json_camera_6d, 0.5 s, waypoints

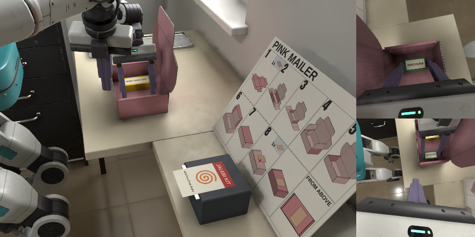R -175 -85 853, -8 62 78, 100 7 6, 0. L -119 -56 1067, 9 97 20, -97 14 -21, 76. Base. Camera 607, 1 -81 -59
{"right": {"position": [-0.175, -0.085, 0.853], "rotation": [0.017, -0.784, 0.620, 0.996, 0.065, 0.056], "gripper": 0.000}, "left": {"position": [-0.119, -0.056, 1.067], "rotation": [0.233, 0.177, -0.956, -0.968, 0.137, -0.210], "gripper": 0.076}, "base": [0.000, 0.000, 0.000]}

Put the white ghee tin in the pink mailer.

{"right": {"position": [-0.175, -0.085, 0.853], "rotation": [0.016, -0.784, 0.620, 0.996, 0.065, 0.055], "gripper": 0.000}, "left": {"position": [-0.121, -0.121, 1.032], "rotation": [0.260, 0.182, -0.948, -0.960, 0.151, -0.235], "gripper": 0.076}, "base": [0.000, 0.000, 0.000]}
